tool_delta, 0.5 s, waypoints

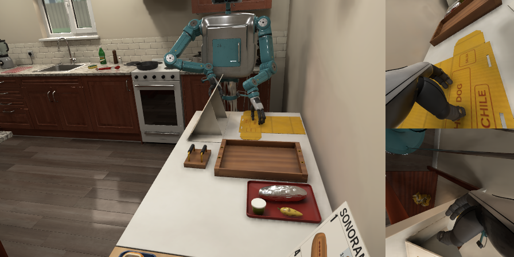R 108 587 1811, -32 51 -79, 89 46 -7, 40, tips 15 20 124, 21 74 125, 4 75 126. L 340 654 1504, -1 100 -1, -36 1 93, 59, tips 16 -10 125, 21 -84 125, 4 -84 125. Base. Camera 670, -3 41 91, 100 7 0

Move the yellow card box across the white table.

R504536507492469469501t500500500i500500500m500500500 L476540505499499500503t498504500i500500500m500501500 B500500500
